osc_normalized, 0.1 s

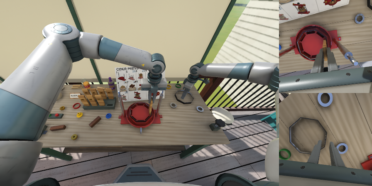R 650 -383 81, 0 0 -100, -75 66 0, 28. L 507 -85 205, 3 -1 -100, -1 -100 1, 11. Base. Head -1 46. Camera 137 -4 665, 69 -1 -72, -2 -100 0

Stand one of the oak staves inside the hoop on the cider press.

[0.000, 0.000, 0.000, 0.000, 0.000, 0.000, 0.57, 0.000, 0.000, -0.019, 0.000, 0.000, 0.000, 1.00, 0.000, 0.000, 0.000, 0.000, 0.000]
